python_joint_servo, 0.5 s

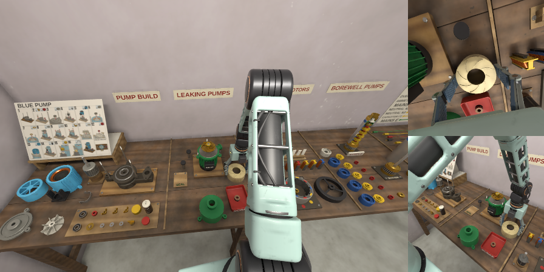R joints 17 52 -2 99 4 29 -16, 508 -159 36, 0 0 -100, -10 -100 0, 97. Torso joints 436. Base. Camera 2 119 779, 73 -14 -66, -19 -98 0
arm.servo_j([0.291, 0.909, -0.039, 1.726, 0.062, 0.512, -0.272])
arm.gripper.move(0.097)
torso.move(0.436)
base.move(0.000, 0.000, 0.000)

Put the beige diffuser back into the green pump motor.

arm.servo_j([0.268, 0.701, -0.052, 1.752, 0.052, 0.692, -0.250])
arm.gripper.move(0.091)
